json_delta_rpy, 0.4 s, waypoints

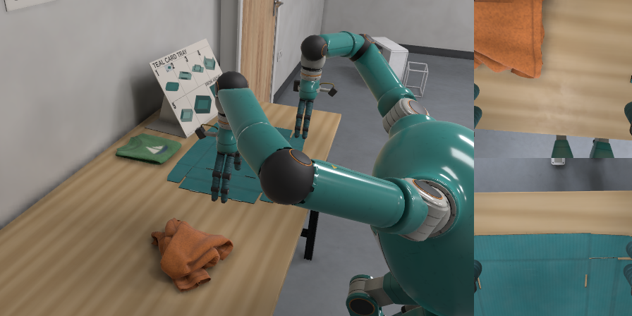R 385 -211 984, 0 0 -100, 0 100 0, 126, tips 0 -75 146, 12 74 147, -12 74 147. L 508 173 979, 0 0 -100, 0 -100 0, 126, tips 0 75 145, 12 -74 147, -12 -74 147. Base. Camera 245 1050 1548, 24 -84 -48, -96 -29 3

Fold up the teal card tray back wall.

{"right": {"position": {"x": 0.4, "y": -0.9, "z": -0.4}, "rotation": {"roll": 0.1, "pitch": 0.0, "yaw": 0.0}}, "left": {"position": {"x": 0.3, "y": -0.9, "z": -0.1}, "rotation": {"roll": 0.1, "pitch": 0.1, "yaw": 0.0}}, "base": {"forward": 26.3, "left": -55.8, "turn_left": 0.0}}
